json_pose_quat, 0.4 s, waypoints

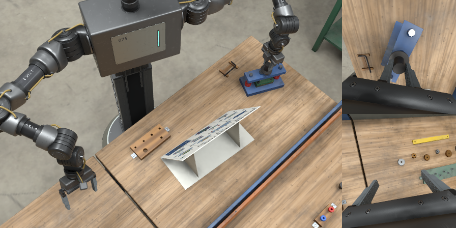R 560 -391 272, 40 -11 -91, 35 -90 26, 110. L 211 610 160, 0 0 -100, 99 11 0, 29. Base. Camera 1067 -245 1679, -45 18 -88, 36 93 1
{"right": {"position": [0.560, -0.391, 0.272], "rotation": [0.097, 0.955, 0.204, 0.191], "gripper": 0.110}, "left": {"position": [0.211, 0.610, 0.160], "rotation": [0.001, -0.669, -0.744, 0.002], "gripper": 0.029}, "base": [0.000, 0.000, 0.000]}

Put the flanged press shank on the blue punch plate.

{"right": {"position": [0.560, -0.391, 0.271]}, "left": {"position": [0.211, 0.610, 0.161], "rotation": [0.001, -0.834, -0.552, 0.002], "gripper": 0.000}}
